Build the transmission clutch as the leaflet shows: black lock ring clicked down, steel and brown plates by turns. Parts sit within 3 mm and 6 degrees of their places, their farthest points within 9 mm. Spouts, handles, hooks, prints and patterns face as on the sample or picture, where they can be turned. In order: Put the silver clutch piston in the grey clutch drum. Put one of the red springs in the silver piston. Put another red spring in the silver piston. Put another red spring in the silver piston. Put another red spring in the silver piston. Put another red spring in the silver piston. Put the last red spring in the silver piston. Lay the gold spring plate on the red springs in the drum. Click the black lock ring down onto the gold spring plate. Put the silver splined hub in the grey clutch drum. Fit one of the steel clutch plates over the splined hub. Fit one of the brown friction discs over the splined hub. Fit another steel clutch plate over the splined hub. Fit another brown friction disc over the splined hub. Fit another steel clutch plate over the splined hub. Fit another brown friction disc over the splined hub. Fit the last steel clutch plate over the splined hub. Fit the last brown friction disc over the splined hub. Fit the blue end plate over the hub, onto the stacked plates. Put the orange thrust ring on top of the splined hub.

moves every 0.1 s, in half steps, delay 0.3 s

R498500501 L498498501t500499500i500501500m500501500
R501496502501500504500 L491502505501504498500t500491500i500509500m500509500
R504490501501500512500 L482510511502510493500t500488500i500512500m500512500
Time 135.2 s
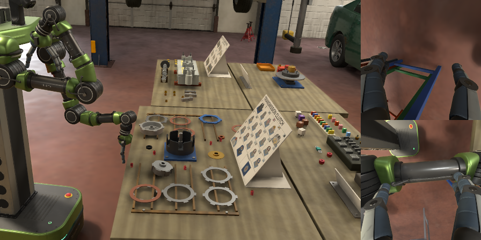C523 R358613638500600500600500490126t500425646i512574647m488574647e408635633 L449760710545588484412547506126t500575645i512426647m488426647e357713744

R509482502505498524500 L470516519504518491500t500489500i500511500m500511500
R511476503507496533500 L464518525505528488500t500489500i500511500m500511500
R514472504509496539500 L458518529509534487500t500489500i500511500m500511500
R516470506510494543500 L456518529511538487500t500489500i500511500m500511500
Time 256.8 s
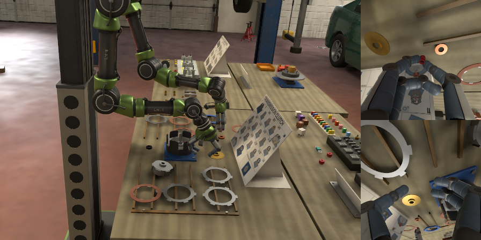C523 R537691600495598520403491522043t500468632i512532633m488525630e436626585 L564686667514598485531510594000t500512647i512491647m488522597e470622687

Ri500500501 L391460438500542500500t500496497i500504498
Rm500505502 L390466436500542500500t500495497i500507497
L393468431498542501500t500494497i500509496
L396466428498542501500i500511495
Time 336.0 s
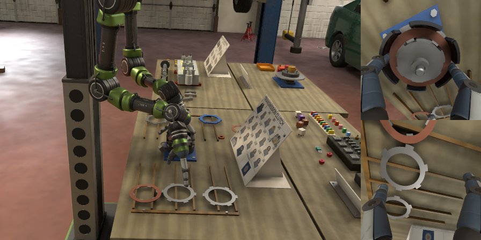C523 R512690558500600500463500593126t500422644i512588640m488604628e429625614 L513690632501600499590499457126t500565645i512434646m488396628e447626710

Lt500487502
Lt500484502
Lt500481503
hold
hold
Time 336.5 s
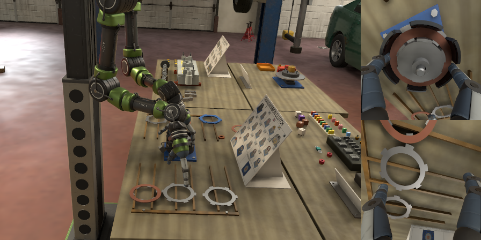C523 R512690558500600500463500593126t500422644i512588640m488604628e429625614 L512690632501600499590499457126t500565644i512435646m488396628e446626710

Lt500506501i500495500
Lt500503502
Lt500502502
Lt500504501i500495500
Lt500508499i500494499
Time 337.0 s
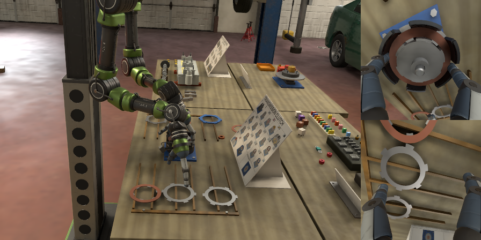C523 R512690558500600500463500593126t500422644i512588640m488604628e429625614 L512690631502600499590498457126t500567646i512431646m488396628e446626710

Lt500512496i500493498
Lt500515493i500493498
Lt500513492i500495498
Lt500502498
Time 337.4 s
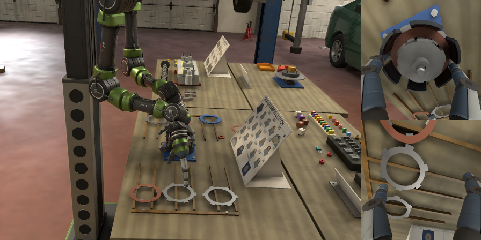C523 R512690558500600500463500593126t500422644i512588640m488604628e429625614 L512690631502600499590498457126t500572646i512425646m488396628e446626710

Lt500492503
Lt500489505
Lt500491504
hold
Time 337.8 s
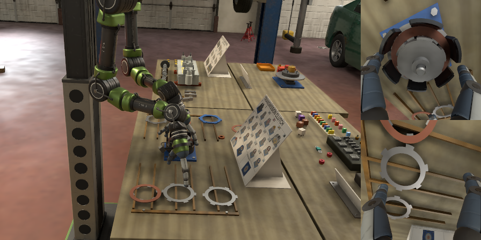C523 R512690558500600500463500593126t500422644i512588640m488604628e429625614 L512690631501600499590499456126t500583640i512420644m488396628e446626710

Lt500497502
L498484501t500496502
L497456503t500494503
L494430514500494500500t500494503
L487416533500486500500
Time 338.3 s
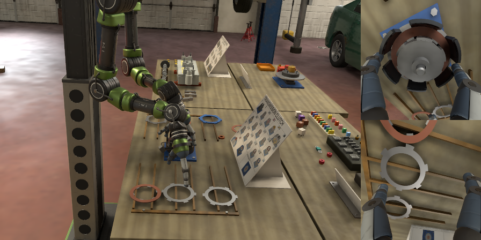C523 R512690558500600500463500593126t500422644i512588640m488604628e429625614 L512690631501600499590499456126t500573645i512419643m488396628e446626710

L476430563500476500500t500500499
L466460593500470500500t500503498
L458494614500466500500t500504498
L456514623502466499500
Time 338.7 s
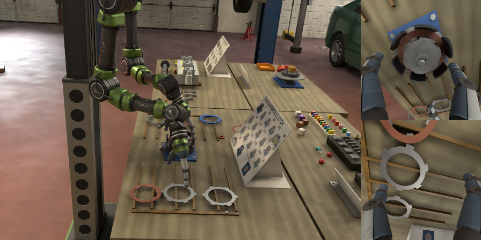C523 R512690558500600500463500593126t500422644i512588640m488604628e429625614 L511678634501600499592498461126t500567648i512419643m488396628e444627714

L456524623502466499500
L456528623501466502500
L456530623501464502500
L456530623500464500500
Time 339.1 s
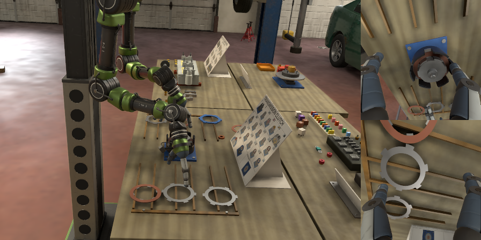C523 R512690558500600500463500593126t500422644i512588640m488604628e429625614 L506676650502600499597498477126t500571646i512419643m488396628e436626724

L456530621500464500500
L456532623502466499500
L456532621500466500500
L456530621502466499500
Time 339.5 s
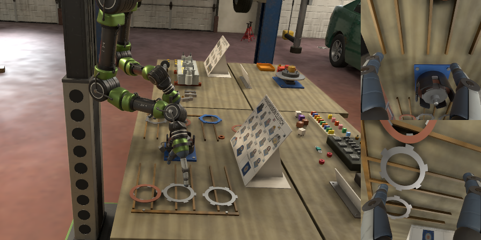C523 R512690558500600500463500593126t500422644i512588640m488604628e429625614 L498681671501600499600499498126t500571646i512419643m488396628e424622738

L458530620501466502500
L458530620501466502500
L458530614500466500500
L461526603502470499500
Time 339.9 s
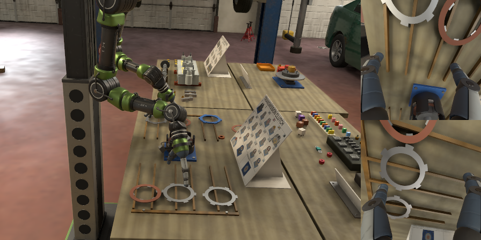C523 R512690558500600500463500593126t500422644i512588640m488604628e429625614 L491687693501600499598499518126t500571646i512419643m488396628e409616745

L468520584502476499500
L478514562502482499500
L486510539502488499500
L493506521
